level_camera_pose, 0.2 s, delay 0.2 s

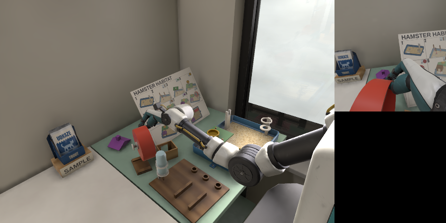R -157 543 807, -71 70 -10, -33 -21 92, 0, tips 13 38 124, 20 50 125, 5 51 124, -10 40 59, -21 40 53. Base. Camera 689, -4 50 87, 100 7 0
R461636452429570490467479592000t500500500i500500500m500500500r500500500l500500500 B500500500

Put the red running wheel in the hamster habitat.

R486628458434575499491493599000t505523490i500487494m500492496r500501498l500501498
